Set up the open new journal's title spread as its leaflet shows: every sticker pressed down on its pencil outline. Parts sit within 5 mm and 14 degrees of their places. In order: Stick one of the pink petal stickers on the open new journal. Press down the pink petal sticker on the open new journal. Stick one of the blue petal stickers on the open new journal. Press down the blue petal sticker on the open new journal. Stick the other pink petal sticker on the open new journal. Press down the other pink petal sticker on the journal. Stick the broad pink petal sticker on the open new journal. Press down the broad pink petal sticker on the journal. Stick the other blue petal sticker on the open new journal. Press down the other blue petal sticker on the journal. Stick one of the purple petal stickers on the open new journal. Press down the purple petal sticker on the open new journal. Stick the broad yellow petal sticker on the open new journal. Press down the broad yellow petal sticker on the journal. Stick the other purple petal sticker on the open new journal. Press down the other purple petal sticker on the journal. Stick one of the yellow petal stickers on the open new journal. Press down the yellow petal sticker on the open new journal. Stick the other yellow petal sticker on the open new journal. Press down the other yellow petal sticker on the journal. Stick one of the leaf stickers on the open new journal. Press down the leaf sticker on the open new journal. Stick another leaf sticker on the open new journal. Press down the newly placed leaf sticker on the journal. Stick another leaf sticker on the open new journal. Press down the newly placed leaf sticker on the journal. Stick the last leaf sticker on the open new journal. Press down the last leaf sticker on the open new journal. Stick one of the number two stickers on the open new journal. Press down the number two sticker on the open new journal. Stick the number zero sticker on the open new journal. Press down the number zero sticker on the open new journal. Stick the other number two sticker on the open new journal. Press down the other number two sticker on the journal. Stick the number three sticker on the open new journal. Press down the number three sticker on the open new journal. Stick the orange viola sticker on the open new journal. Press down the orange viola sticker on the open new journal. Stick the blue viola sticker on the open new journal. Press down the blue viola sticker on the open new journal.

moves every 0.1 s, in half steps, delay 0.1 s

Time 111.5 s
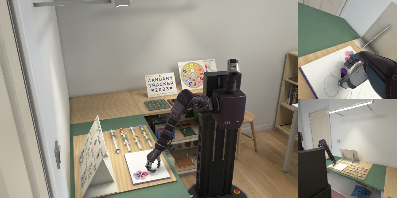C523 R500746577503600496416501446040t512512605i520565606m505565605r492534553l482533548e545643588

R519494514509500486500l500500502
R512502508
R505512503502500498500i500499500r500500501
R502514502
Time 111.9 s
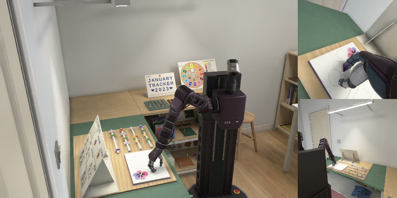C523 R504746580511599501416510446039t512513605i520566606m505565605r492534555l482533550e543639593

R502508500
R502502502m501502501
R502492502
R502480502
